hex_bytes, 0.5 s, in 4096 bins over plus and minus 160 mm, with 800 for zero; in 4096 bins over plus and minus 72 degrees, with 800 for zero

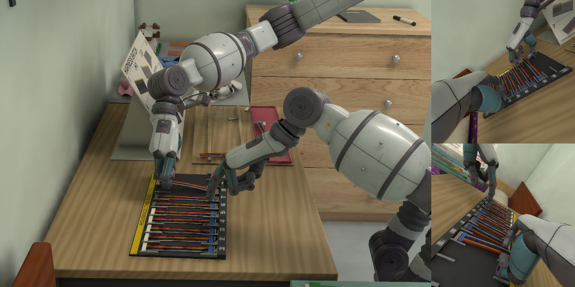R -101 671 1192, 0 100 -6, -13 -6 -99, 8, tips 24 38 133, 26 76 135, 9 56 79. L 81 620 1038, 2 100 -1, 100 -2 2, 0, tips 44 -96 117, 40 -136 150, 7 -50 81. Base. Camera 697, 1 42 91, 100 -3 0

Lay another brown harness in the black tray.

8037F5895800800800FFF7F77688417EC885846800800800800800800800800800FFF800800800800800800800800800800800800
